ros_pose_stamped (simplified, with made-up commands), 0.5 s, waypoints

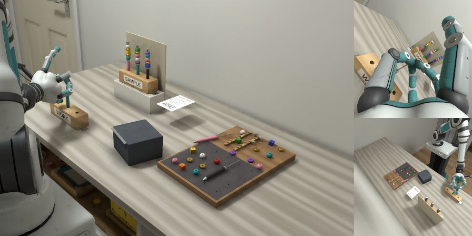R 468 517 156, 91 42 -4, 42 -91 -3, 0, tips 0 -7 134, 89 -29 145, 6 5 135, -6 5 135, -90 -29 145. Base. Camera -111 -565 622, 64 62 -46, 71 -70 3
pose: {position: {x: 0.4678, y: 0.5174, z: 0.1565}, orientation: {x: -0.708, y: -0.144, z: -0.673, w: 0.157}}
gripper: {position: 0.0000}
thumb: {thumb_x: 0.0000, thumb_y: -0.0067, thumb_z: 0.1341}
index: {index_x: 0.0888, index_y: -0.0290, index_z: 0.1448}
middle: {middle_x: 0.0058, middle_y: 0.0048, middle_z: 0.1346}
ring: {ring_x: -0.0058, ring_y: 0.0049, ring_z: 0.1349}
little: {little_x: -0.0898, little_y: -0.0293, little_z: 0.1450}
base: {forward: 0.0000, left: 0.0000, turn_left: 0.000}

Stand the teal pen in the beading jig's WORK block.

pose: {position: {x: 0.4681, y: 0.5179, z: 0.1440}, orientation: {x: -0.708, y: -0.144, z: -0.673, w: 0.157}}
thumb: {thumb_x: 0.0000, thumb_y: 0.0103, thumb_z: 0.1161}
index: {index_x: 0.0894, index_y: -0.0292, index_z: 0.1447}
middle: {middle_x: -0.0012, middle_y: -0.0032, middle_z: 0.1286}
ring: {ring_x: 0.0052, ring_y: -0.0081, ring_z: 0.1199}
little: {little_x: -0.0902, little_y: -0.0295, little_z: 0.1448}
base: {forward: 0.0000, left: 0.0001, turn_left: 0.000}
